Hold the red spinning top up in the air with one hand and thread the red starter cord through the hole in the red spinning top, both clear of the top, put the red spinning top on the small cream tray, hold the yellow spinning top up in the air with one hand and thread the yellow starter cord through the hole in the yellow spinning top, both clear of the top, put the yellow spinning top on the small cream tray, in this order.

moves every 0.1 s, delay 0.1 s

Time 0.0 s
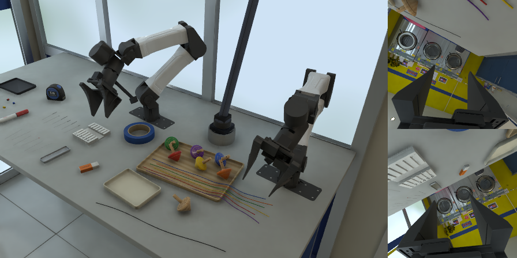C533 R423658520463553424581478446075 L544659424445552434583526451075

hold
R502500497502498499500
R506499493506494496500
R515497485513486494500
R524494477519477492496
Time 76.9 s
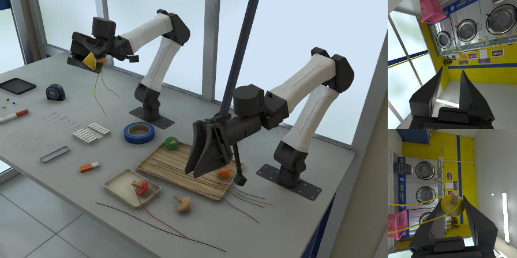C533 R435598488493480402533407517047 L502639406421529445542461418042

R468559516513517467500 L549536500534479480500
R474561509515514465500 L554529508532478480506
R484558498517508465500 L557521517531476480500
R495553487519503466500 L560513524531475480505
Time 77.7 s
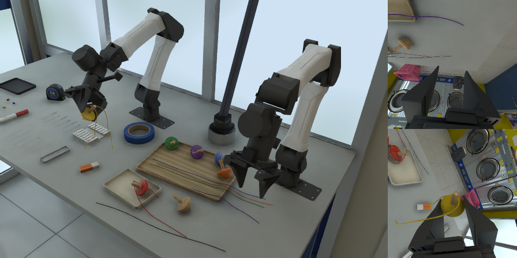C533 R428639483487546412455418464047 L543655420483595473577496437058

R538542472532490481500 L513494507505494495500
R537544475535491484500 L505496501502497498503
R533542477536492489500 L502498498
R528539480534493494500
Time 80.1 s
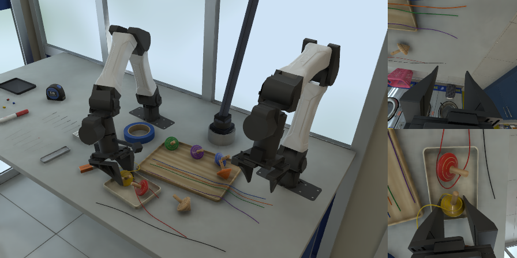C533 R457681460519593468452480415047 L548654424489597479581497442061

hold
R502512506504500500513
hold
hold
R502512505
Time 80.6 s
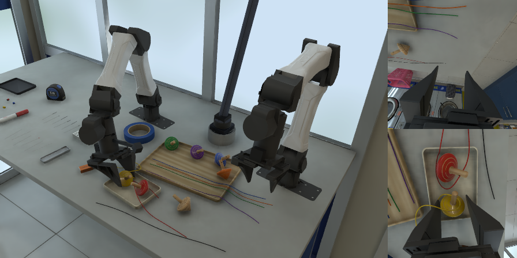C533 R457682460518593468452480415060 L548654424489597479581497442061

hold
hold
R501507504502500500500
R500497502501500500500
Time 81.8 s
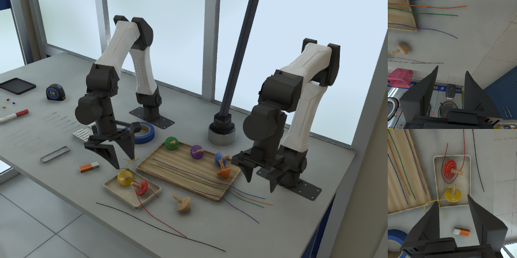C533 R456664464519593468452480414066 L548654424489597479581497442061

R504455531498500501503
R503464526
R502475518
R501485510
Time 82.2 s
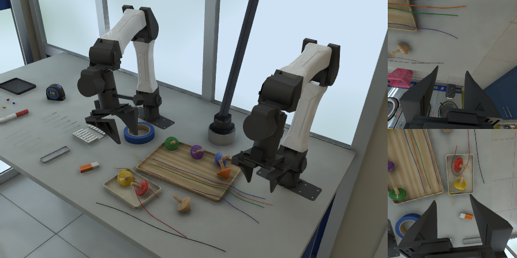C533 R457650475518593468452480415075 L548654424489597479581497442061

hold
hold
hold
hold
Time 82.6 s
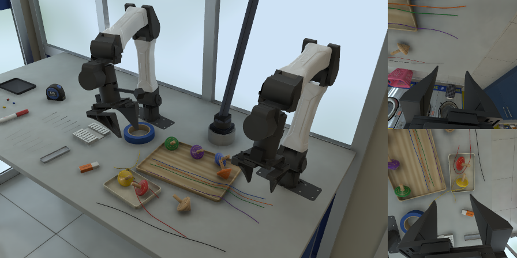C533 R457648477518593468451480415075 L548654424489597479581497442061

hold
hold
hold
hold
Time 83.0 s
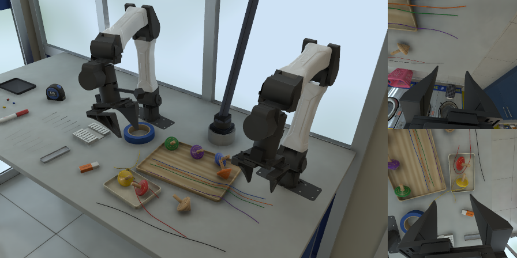C533 R457648477518593468451480415075 L548654424489597479581497442061

hold
hold
hold
hold
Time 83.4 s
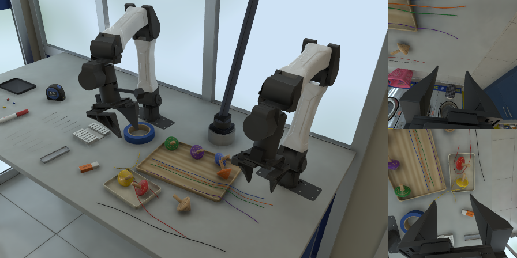C533 R457648477518593468451480415075 L548654424489597479581497442061

done
